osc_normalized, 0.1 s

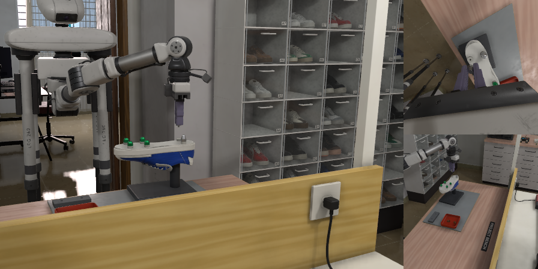R 789 325 231, 1 -1 -100, 100 -8 1, 14. Camera 2117 -28 479, -93 30 -21, 30 95 1

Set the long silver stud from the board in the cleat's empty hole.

[0.000, 0.001, -0.008, -0.002, 0.000, 0.238, 1.00]
